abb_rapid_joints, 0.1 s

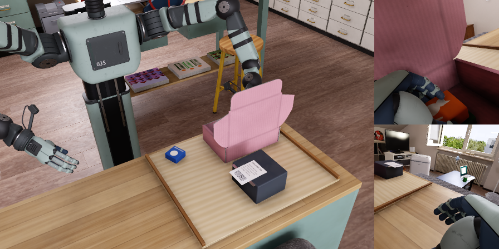R joints 143 32 -25 111 -52 -13 -22, 477 -251 1016, -5 65 -76, 98 19 10, 66, tips 13 1 105, 18 79 105, 3 80 105, -10 82 102. L joints 121 43 -4 90 -42 -11 -29, 549 284 930, 6 -60 -80, -97 15 -19, 43, tips 12 -11 105, 18 -58 104, 3 -75 106, -11 -71 102. Torso joints 750. Base. Camera 1314 -253 1683, -72 33 -60, 46 89 -5
T_ROB_R: MoveAbsJ [142.6,32.2,-25.0,110.7,-51.6,-12.8,-21.7], vmax, fine, tool0;
T_ROB_R: g_MoveTo 66.1;
T_ROB_R: Set_thumb [12.7,0.8,104.7];
T_ROB_R: Set_index [17.7,79.3,105.4];
T_ROB_R: Set_middle [3.4,79.7,105.2];
T_ROB_R: Set_ring [-10.4,81.5,102.2];
T_ROB_L: MoveAbsJ [120.6,43.5,-3.7,90.4,-41.7,-10.7,-29.3], vmax, fine, tool0;
T_ROB_L: g_MoveTo 42.6;
T_ROB_L: Set_thumb [12.3,-10.9,104.7];
T_ROB_L: Set_index [18.0,-57.6,104.3];
T_ROB_L: Set_middle [3.0,-74.6,105.8];
T_ROB_L: Set_ring [-10.8,-71.4,102.2];
Set_torso [750.4];
Set_base [0.0,0.0,0.0];

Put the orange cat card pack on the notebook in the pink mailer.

T_ROB_R: MoveAbsJ [136.3,32.7,-19.9,104.7,-53.9,-16.5,-25.0], vmax, fine, tool0;
T_ROB_R: g_MoveTo 70.1;
T_ROB_R: Set_thumb [12.7,-1.9,104.2];
T_ROB_R: Set_index [17.7,80.9,105.0];
T_ROB_R: Set_middle [3.4,80.7,105.2];
T_ROB_R: Set_ring [-10.4,81.3,102.2];
T_ROB_L: MoveAbsJ [123.0,43.4,-4.9,91.6,-41.2,-11.2,-29.0], vmax, fine, tool0;
T_ROB_L: g_MoveTo 57.3;
T_ROB_L: Set_thumb [12.3,-2.9,104.7];
T_ROB_L: Set_index [18.0,-70.7,105.2];
T_ROB_L: Set_middle [3.0,-81.6,105.8];
T_ROB_L: Set_ring [-10.8,-78.0,102.3];
Set_base [0.0,-0.1,0.0];
